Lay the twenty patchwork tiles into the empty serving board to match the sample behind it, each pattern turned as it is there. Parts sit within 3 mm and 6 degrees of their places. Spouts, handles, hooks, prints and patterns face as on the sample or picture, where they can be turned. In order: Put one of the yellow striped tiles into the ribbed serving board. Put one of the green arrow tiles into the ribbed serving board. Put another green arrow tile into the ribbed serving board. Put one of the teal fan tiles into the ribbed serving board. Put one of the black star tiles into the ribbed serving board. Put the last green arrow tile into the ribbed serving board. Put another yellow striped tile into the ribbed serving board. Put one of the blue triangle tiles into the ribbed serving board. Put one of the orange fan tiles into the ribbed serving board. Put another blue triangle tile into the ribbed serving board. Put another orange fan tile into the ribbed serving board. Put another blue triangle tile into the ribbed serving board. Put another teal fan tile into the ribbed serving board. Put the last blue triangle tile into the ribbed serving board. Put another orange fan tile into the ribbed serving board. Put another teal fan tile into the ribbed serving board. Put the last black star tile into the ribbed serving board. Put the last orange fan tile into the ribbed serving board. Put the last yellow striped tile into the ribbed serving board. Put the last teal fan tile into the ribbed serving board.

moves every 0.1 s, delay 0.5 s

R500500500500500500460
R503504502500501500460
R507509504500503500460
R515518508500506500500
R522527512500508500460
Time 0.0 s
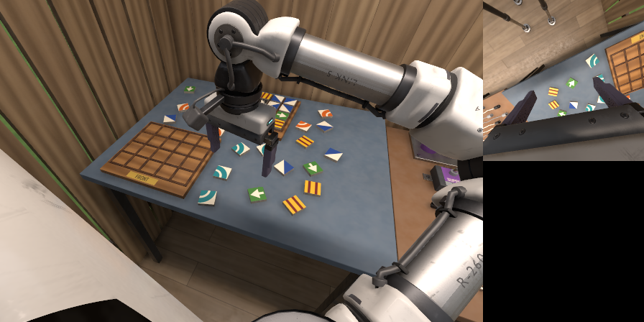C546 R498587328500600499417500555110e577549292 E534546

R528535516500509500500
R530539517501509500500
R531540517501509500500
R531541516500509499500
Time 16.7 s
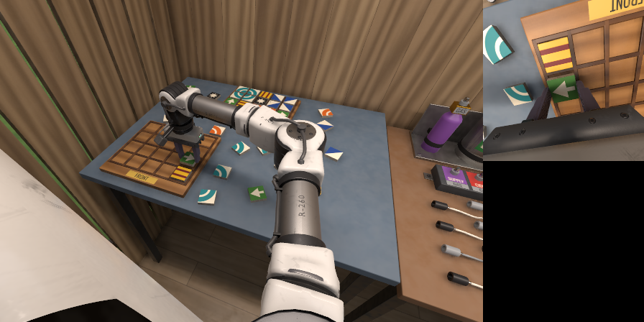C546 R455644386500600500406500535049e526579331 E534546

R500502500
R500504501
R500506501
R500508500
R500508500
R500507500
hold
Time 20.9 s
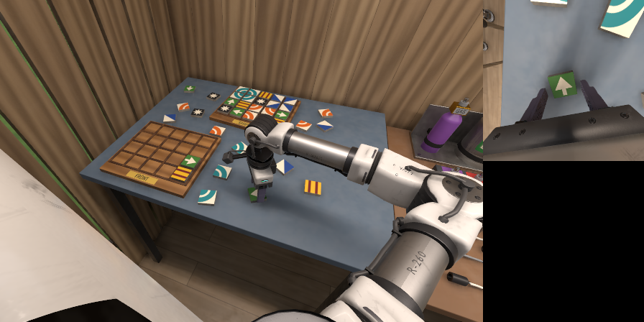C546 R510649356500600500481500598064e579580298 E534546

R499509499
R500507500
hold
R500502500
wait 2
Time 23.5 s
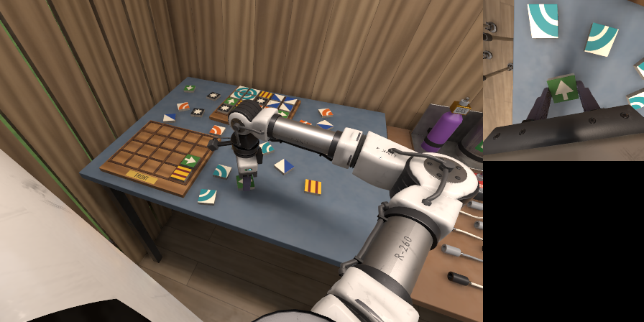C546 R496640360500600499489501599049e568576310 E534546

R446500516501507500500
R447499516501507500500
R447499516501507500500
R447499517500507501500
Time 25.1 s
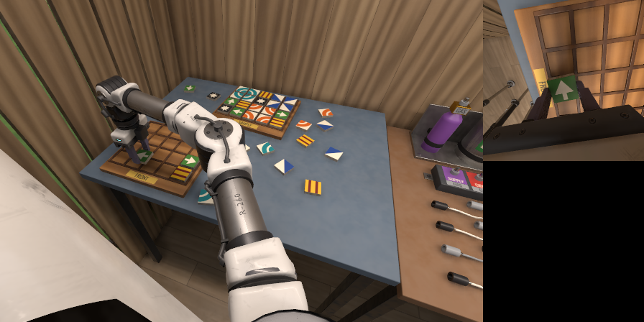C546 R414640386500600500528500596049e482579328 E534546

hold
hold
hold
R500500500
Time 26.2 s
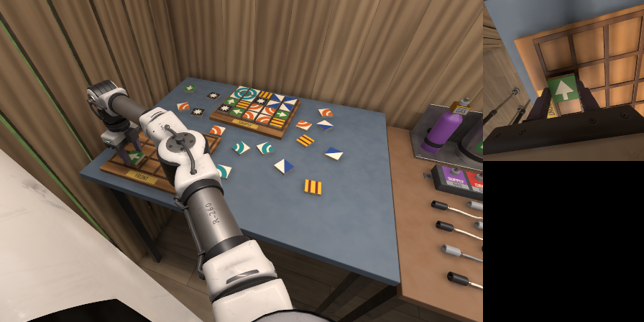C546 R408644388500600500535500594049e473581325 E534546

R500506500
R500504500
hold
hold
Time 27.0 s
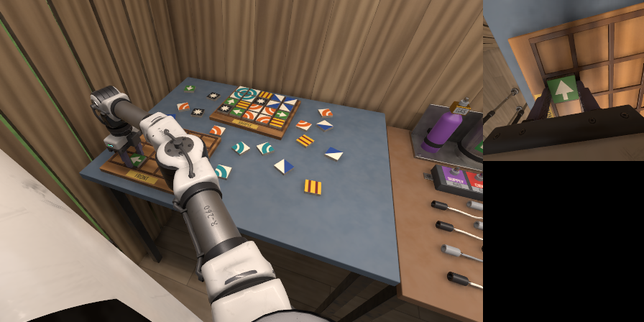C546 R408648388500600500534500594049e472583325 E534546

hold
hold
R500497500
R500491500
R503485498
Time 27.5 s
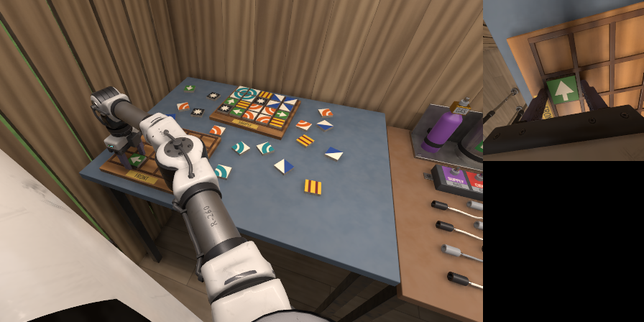C546 R408649388500600500534500594064e472584325 E534546

R508481496500499500500
R517482492500497500500
R526485486500496500500
R536489481500496500500
R543492477500496500500
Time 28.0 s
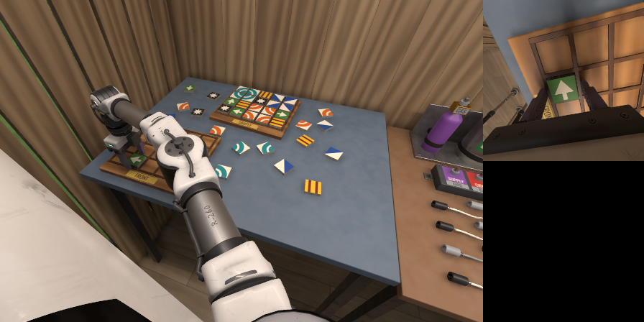C546 R408648388500600500534500594064e472583325 E534546

R547496474500496500500
R549499473499495500500e565501501
R549500474499495500500
R548501474499496500500
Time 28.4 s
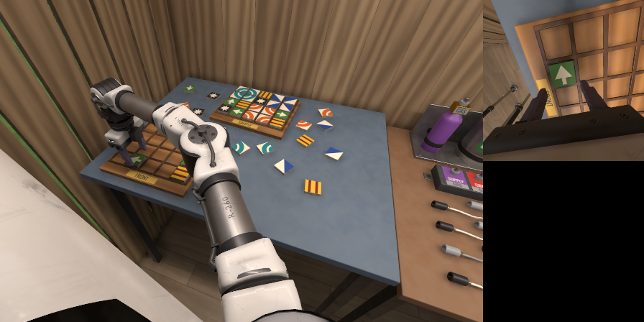C546 R414641385500600500531500595064e485579329 E534546

R548502474499496499500
R548505474499496499500
R548508475499495499500
R546512475499495500500
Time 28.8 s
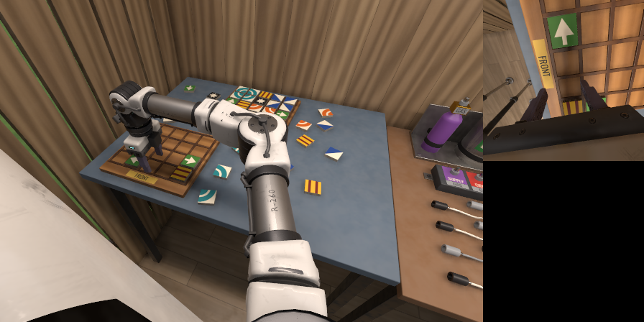C546 R434638373500600501524499597064e518577332 E534546

R541515478499496500500
R535518481500496500500
R526517486500496499500
R517515491499496500500
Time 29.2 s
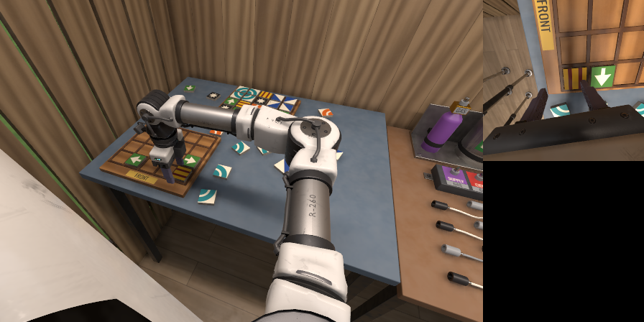C546 R451639364500600501519499598064e534576329 E534546

R509510496
R504505498500499500500
hold
R500500500
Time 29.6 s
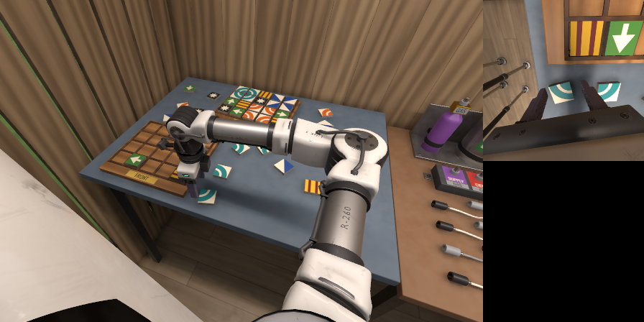C546 R469645354500600501513499599064e554579320 E534546

hold
hold
R499504500
R499507500
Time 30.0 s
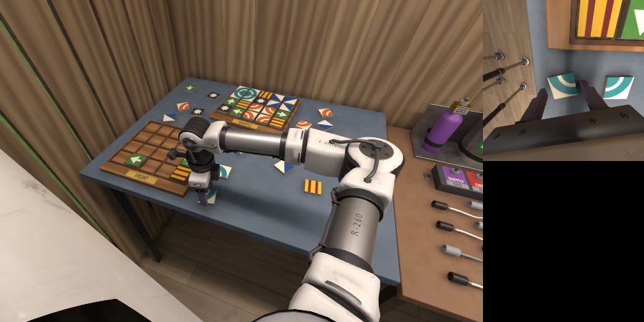C546 R472649353500600500510500600064e556580319 E534546

R499508500
R500506500
R500504500
hold
hold
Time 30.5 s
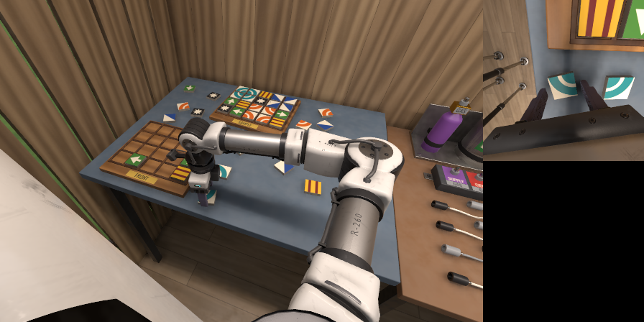C546 R472650353500600500510500600064e556581319 E534546

hold
R500500500500500500460
R500500500500500500460
R500500500500500500460
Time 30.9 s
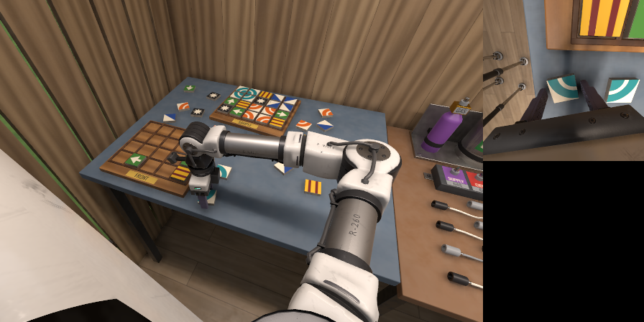C546 R472652353500600500510500600064e556582319 E534546

R500500500500500500460
R500500500500500500490
R500500500500500500490
R500495500500500500490
R500488500
R500480498
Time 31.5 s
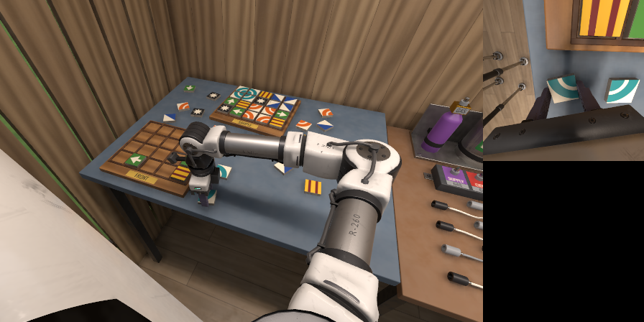C546 R472652353500600500510500600049e556582319 E534546

R501475495
R503476491
R504480487
R505486487
R504489490
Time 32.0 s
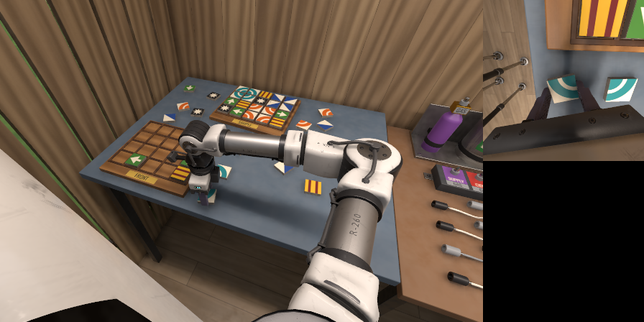C546 R472649353500600500510500600049e556579319 E534546

R502494495
R500497498
hold
hold
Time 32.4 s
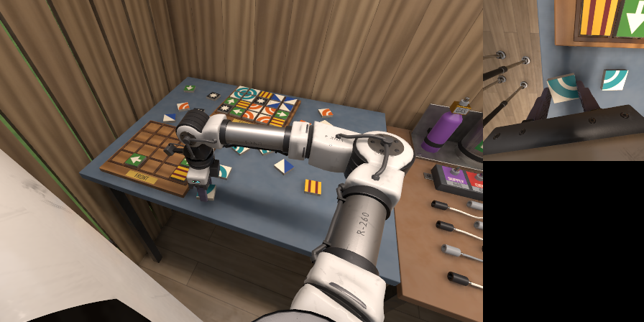C546 R473640349500600501510499600049e559575317 E534546

R500500500
hold
hold
B501501501
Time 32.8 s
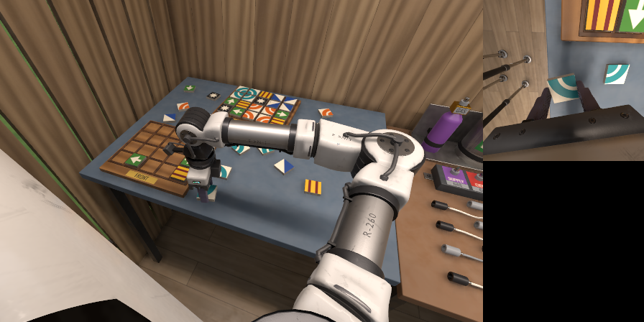C546 R474638347500600500510500600049e559574316 E534546

B505505502
B510510505
B516517508
B521522511
B527528512
B531532514
B535536517
B538539519
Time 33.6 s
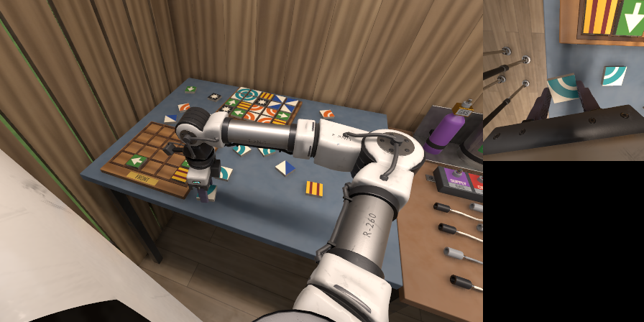C546 R474638347500600501510499600049e558574318 E534546

B540543520
B542545521
B544546522
B545547522
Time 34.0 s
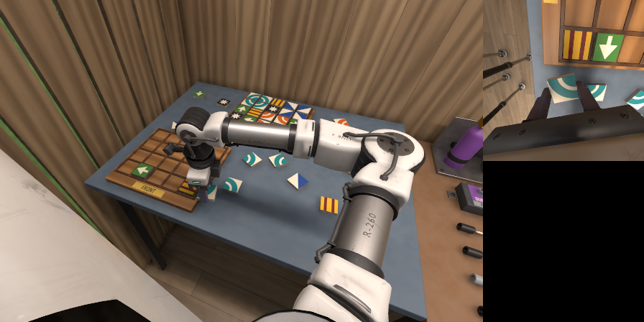C546 R474638347500600500510500600049e558574320 E534546

B545547521
B543546521
B542544521
B540542520
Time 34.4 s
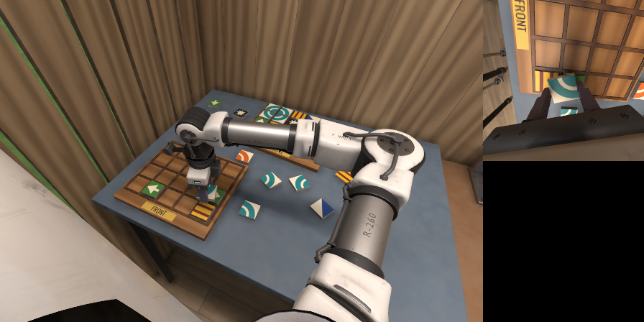C546 R474638347500600500510500600049e559574317 E534546

B537539518
B533535516
B529531514
B525526512
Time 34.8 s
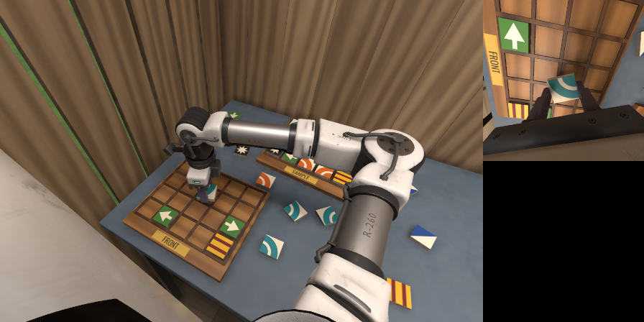C546 R474638347500600500510500600049e558574320 E534546

B520521510
B515515508
B509509505
hold
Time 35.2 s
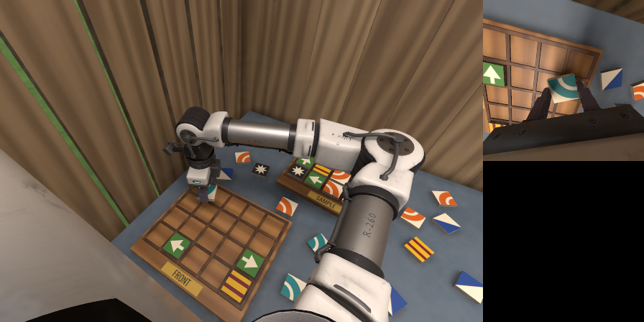C546 R474638347500600500510500600049e558574319 E534546

hold
hold
E490505
E465518
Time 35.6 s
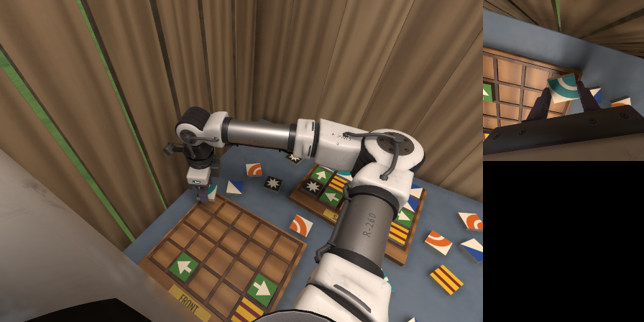C546 R474638347500600500510500600049e559574316 E534546

E431535
E399552
E380561
E380561
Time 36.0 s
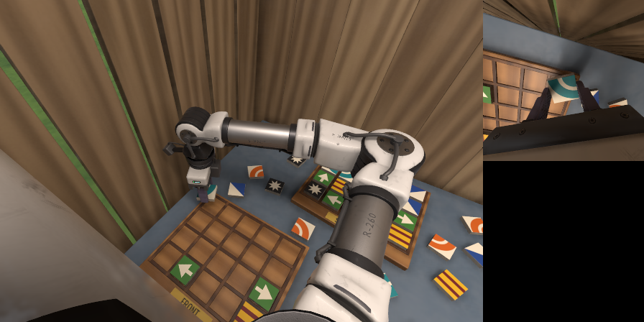C546 R474638347500600501510500600049e559574317 E534546

E401550
E436533
hold
hold
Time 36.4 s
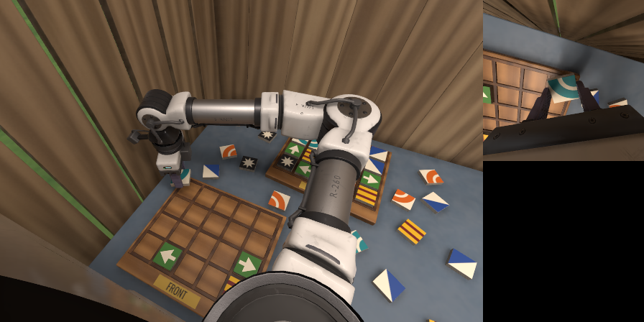C554 R443635337500600500483500598049e533571331 E518554

hold
hold
hold
hold
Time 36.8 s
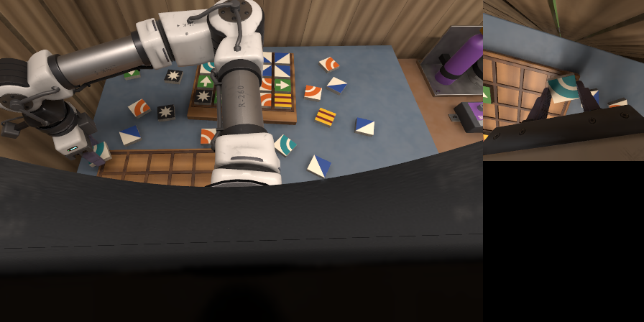C565 R406631311500600500446500584049e492567339 E496565

R505500497500504500500
R511500493500508500500
R520500487500513500500
R526500482500515500500
R532502478500517500500
R534504477499517500500
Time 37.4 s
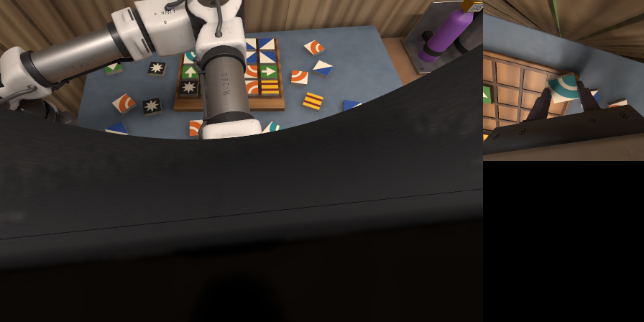C566 R404631309500600500444500583049e489567339 E494566

R531506480499517499500
R525507484499516499500
R516509490500514500500
R509509494500511500500
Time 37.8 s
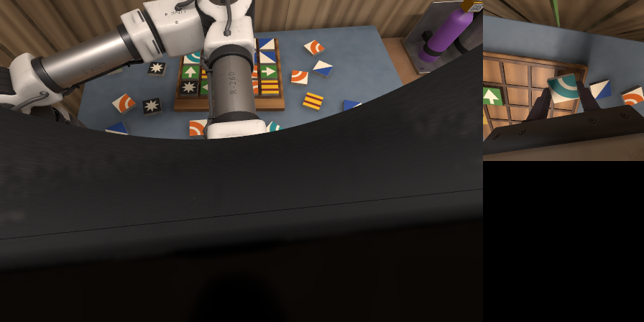C566 R412631303499600501460499592049e496566340 E494566

R504508497500506500500
R502506499
R500504500
R500501500500500500500
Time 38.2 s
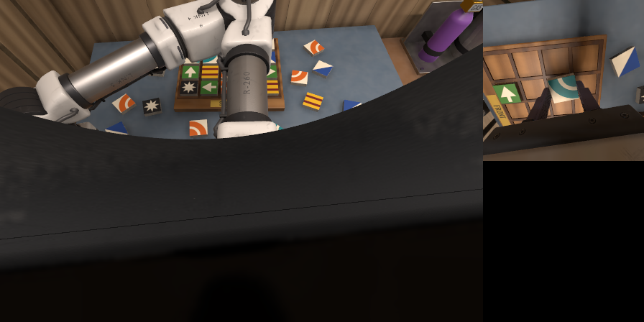C566 R424633295500600500483500598049e503566340 E494566

R500500500
hold
hold
hold
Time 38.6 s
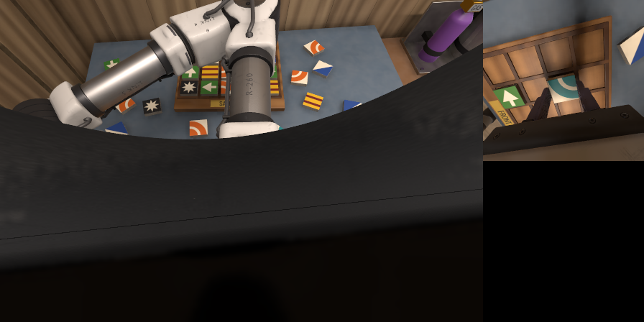C566 R425636294500600500490500600049e503567340 E494566

R499500500
hold
R499500501
hold
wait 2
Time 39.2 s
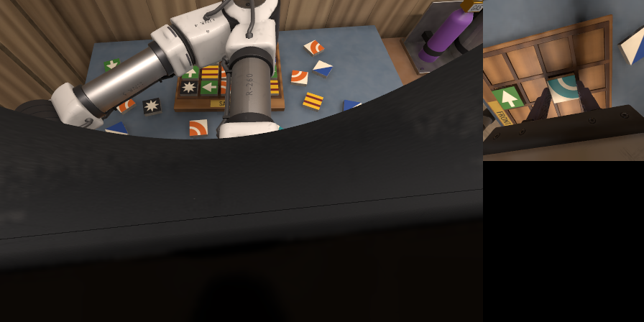C566 R425637294500600500490500600049e503567340 E494566

R501501500500501500500
R501503500
R501506500
R501508500
R501508500
R500507500
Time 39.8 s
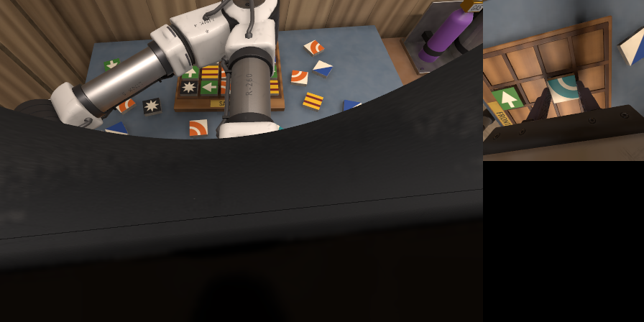C566 R425637295500600500490500600049e503568340 E494566

hold
hold
R500502500500500500515
hold
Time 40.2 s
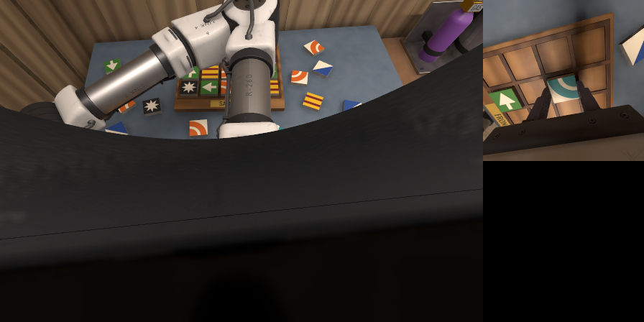C566 R426639295500600500491500600049e503569340 E494566

hold
hold
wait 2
R500499500
R500494500
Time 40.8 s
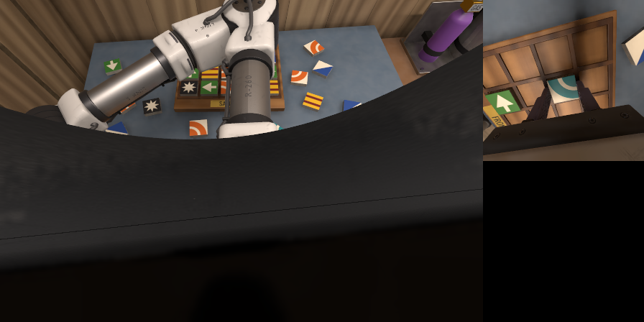C566 R426640295500600500491500600049e503569340 E494566

R500488501
R500484506
R501483514500501500500
R501484526500502500500
R502487536500503500500
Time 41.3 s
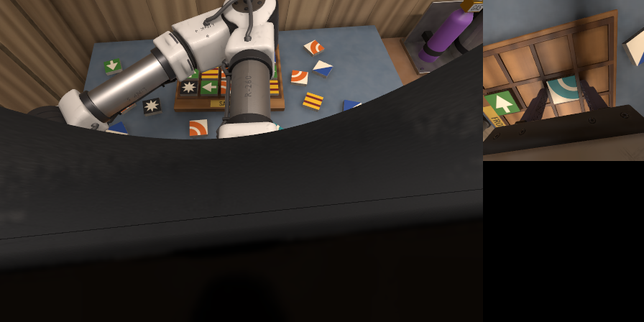C566 R426640295500600500491500600064e503569340 E494566

R502491546e523500497
R503494552500502500500
R503497555500502500500
R503499555500503500500
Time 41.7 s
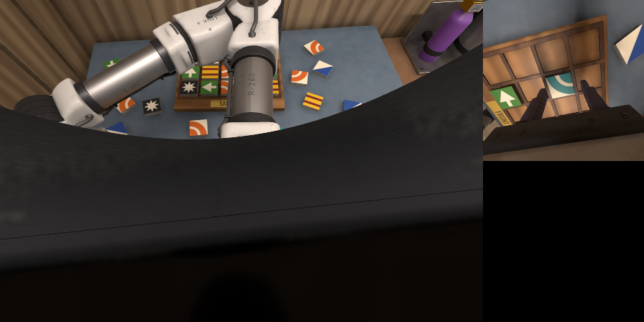C566 R426634298500600500492500600064e507565339 E494566

R503500555500503500500
R503500555500503500500
R503500556
R503500555501502500500
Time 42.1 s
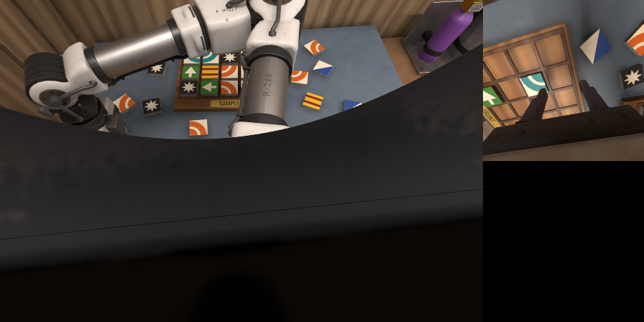C566 R427631317500600500495500600064e515565338 E494566

R502500555501502500500
R502500555501503500500
R502502555501503500500
R503504554501503500500
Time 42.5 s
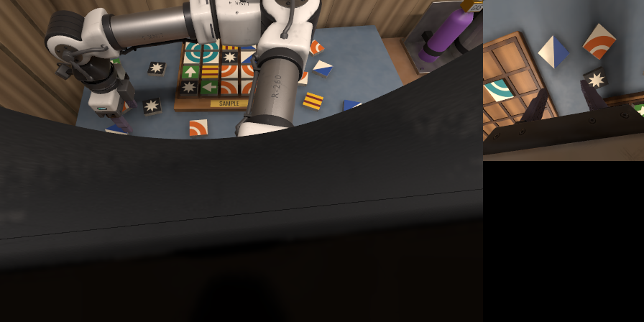C566 R428631339500600499499501600064e518566337 E494566

R502508553
R502511551500502500500
R501515544500502500500
R501516535501503500500
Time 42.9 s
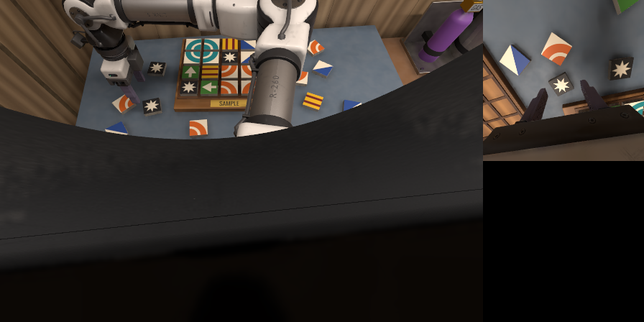C566 R429631361500600499502501600064e515567338 E494566

R501514524
R500511514501502500500
R499507506
hold
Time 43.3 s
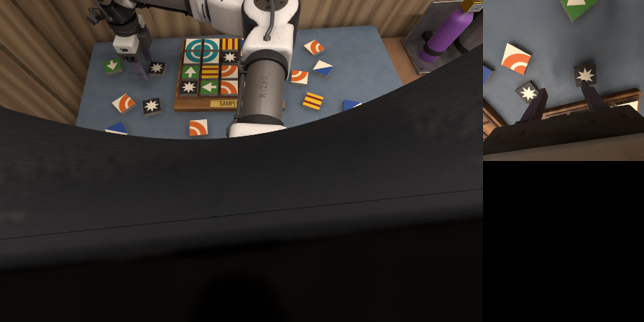C566 R430634382500600499505501600064e507570339 E494566

hold
hold
hold
R502505499
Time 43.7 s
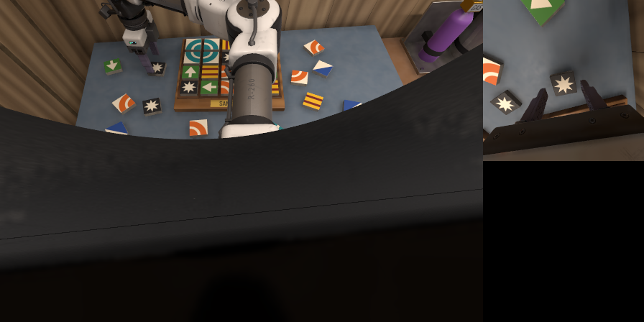C566 R430640391500600499508500600064e503573340 E494566

R503510498
R503513498
R501511499
R500507500
R499503500
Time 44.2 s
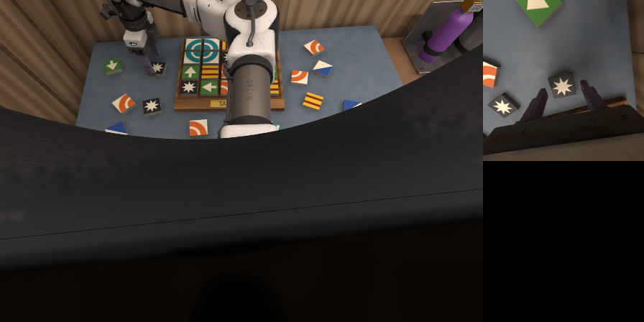C566 R430640391500600500509500600064e504573340 E494566

hold
hold
hold
R500500500500500500460
